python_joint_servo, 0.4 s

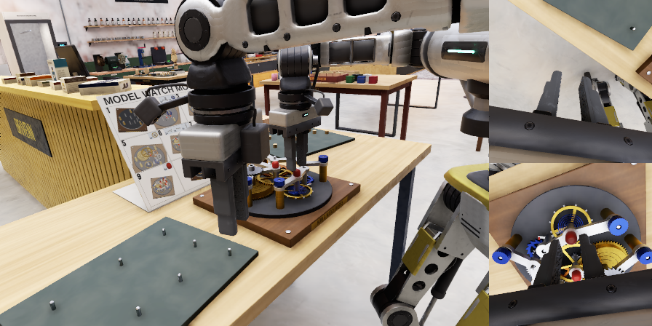R joints 90 23 -89 103 -90 91 128, 404 -43 111, 0 0 -100, 75 66 0, 24. L joints 111 41 -113 77 -72 85 9, 528 264 167, 0 0 -100, -40 -92 0, 24. Torso joints 425. Base. Camera 506 600 363, 1 -93 -36, -100 1 -7
right.servo_j([1.563, 0.408, -1.558, 1.795, -1.576, 1.583, 2.239])
right.gripper.move(0.024)
left.servo_j([1.934, 0.708, -1.976, 1.340, -1.263, 1.480, 0.151])
left.gripper.move(0.024)
torso.move(0.425)
base.move(0.000, 0.000, 0.000)

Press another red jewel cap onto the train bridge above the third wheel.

right.servo_j([1.590, 0.649, -1.521, 1.894, -1.537, 1.626, 2.097])
left.servo_j([1.934, 0.709, -1.976, 1.341, -1.264, 1.480, 0.151])
